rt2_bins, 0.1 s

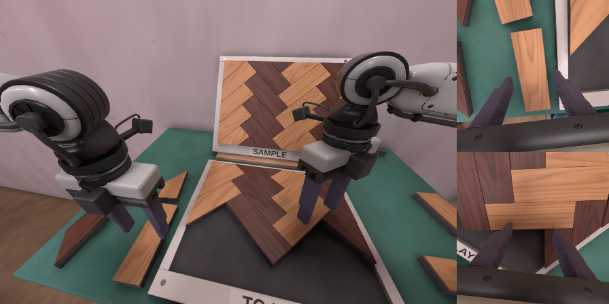R 371 -156 73, -11 -6 -99, 52 -85 0, 69. L 289 204 59, 0 0 -100, -2 -100 0, 69. Base. Camera 156 12 375, 79 11 -60, 14 -99 0

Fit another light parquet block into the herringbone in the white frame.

0 132 107 129 128 126 121 117 128 128 128 128 128 128 117 128 128 128
